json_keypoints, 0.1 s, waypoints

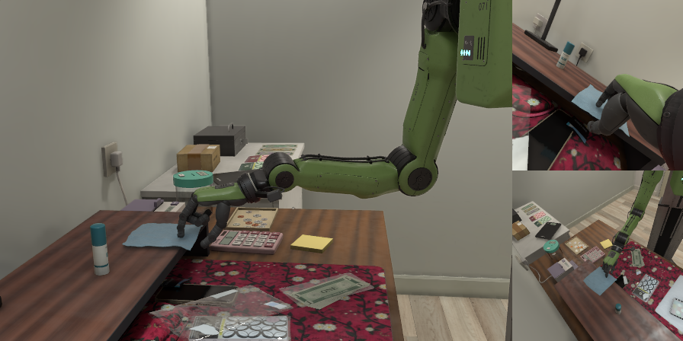R 587 -241 860, 46 -1 -89, 88 -15 46, 21, tips 15 22 124, 15 72 126, 6 44 74, -10 40 66. Camera 654 878 1258, -17 -96 -23, -98 18 -3
{"arm": {"points": [531.8, -239.7, 966.2, 569.3, -237.9, 850.4, 605.5, -244.1, 869.4], "thumb": [15.2, 21.6, 124.2], "index": [14.6, 72.4, 125.9], "middle": [6.4, 43.5, 74.3], "ring": [-10.1, 40.3, 66.3]}}

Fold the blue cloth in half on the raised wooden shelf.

{"arm": {"points": [511.8, -242.5, 942.8, 574.1, -250.6, 838.5, 605.0, -250.5, 865.0], "thumb": [15.1, 21.6, 124.2], "index": [14.4, 72.0, 125.9], "middle": [6.3, 43.7, 74.0], "ring": [-10.1, 40.3, 66.5]}}
